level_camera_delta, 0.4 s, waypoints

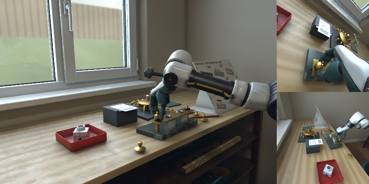R 72 232 795, 0 100 -1, -43 1 90, 20, tips 16 28 125, 24 66 126, 6 59 124, -10 43 56, -22 42 51. Base. Camera 317, 0 18 98, 100 2 0

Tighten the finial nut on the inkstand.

R499500500500500500508t500497500i500503500m500508501r500500503l501498502 B500500500
